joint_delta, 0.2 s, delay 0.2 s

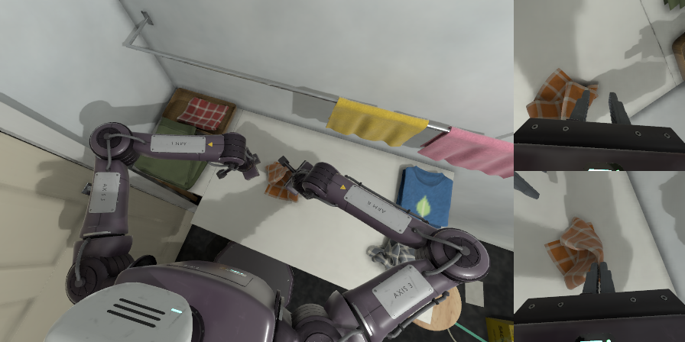R joints 92 52 -105 120 -57 -24 89, 490 -138 164, 42 17 -89, 82 -49 30, 3. L joints 95 20 -106 100 -71 -12 114, 491 33 150, 25 -2 -97, 80 57 20, 32. Torso joints 780. Base. Camera 215 -129 988, 29 16 -94, 23 -97 -9

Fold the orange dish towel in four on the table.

R502501501501498501501503 L465493508504492474659500 T499 B500500500
